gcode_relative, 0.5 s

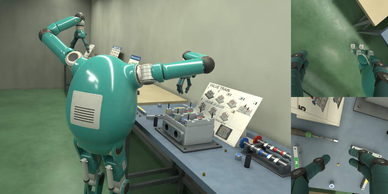R 376 -381 1054, -5 0 -100, -88 48 5, 38, tips 0 -28 146, 12 27 147, -12 27 147. L 337 429 1256, 0 0 -100, 0 -100 0, 126, tips 0 75 145, 12 -74 147, -12 -74 147. Base. Camera -1249 -697 1400, 91 33 -24, 36 -93 7

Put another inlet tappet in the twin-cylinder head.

T1 G91 G1 X70.1 Y83.8 Z-40.2 A-0.8 B-1.2 C-15.4 S38.6
